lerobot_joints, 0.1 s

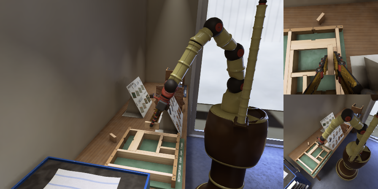R joints -46 17 24 109 -46 16 -104, 475 376 941, 37 8 -93, 23 -97 1, 18. Torso joints 248. Base. Camera -4 1467 1506, 44 -85 -30, -89 -46 2
{"j1.pos": -45.8, "j2.pos": 16.8, "j3.pos": 23.6, "j4.pos": 109.1, "j5.pos": -46.4, "j6.pos": 16.5, "j7.pos": -104.3, "grip.pos": 13, "t1.pos": 248.1, "forward.pos": 0.0, "left.pos": 0.0, "turn_left.pos": 0.0}

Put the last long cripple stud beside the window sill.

{"j1.pos": -50.5, "j2.pos": 13.7, "j3.pos": 26.1, "j4.pos": 111.8, "j5.pos": -47.3, "j6.pos": 16.6, "j7.pos": -99.6, "grip.pos": 7, "t1.pos": 248.1, "forward.pos": 0.0, "left.pos": -0.2, "turn_left.pos": 0.0}
